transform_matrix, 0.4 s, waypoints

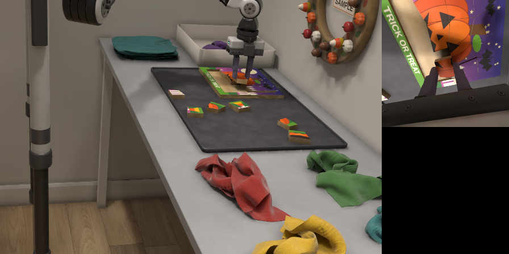R 762 149 61, 0 0 -100, 100 -4 0, 32. Base. Camera 53 -1532 663, 29 87 -41, 96 -27 11
matrix: 0.043 0.999 -0.001 0.762 0.999 -0.043 -0.004 0.149 -0.004 -0.001 -1.000 0.061; gripper: 0.032
base: 0.000 0.000 0.000

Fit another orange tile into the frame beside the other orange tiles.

matrix: -0.018 1.000 -0.001 0.765 1.000 0.018 -0.004 0.159 -0.004 -0.001 -1.000 0.055; gripper: 0.024
